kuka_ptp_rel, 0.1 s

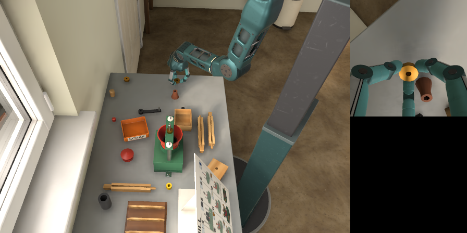R joints 12 2 76 -18 -40 -153, 435 -97 48, 1 0 -100, -87 49 -1, 24, tips 0 -20 152, 18 10 152, -18 10 152. Torso joints 830. Base. Camera -158 759 1042, 36 -52 -78, -80 -60 3

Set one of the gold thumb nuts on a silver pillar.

PTP_REL {A1 -2.44, A2 -2.73, A3 5.43, A4 0.35, A5 -2.65, A6 -0.50}
GRIP(9.2)
SET_thumb({thumb_x 0.0, thumb_y 1.5, thumb_z -0.7})
SET_index({index_x -1.7, index_y -1.4, index_z -1.5})
SET_middle({middle_x 1.4, middle_y -1.2, middle_z -1.4})
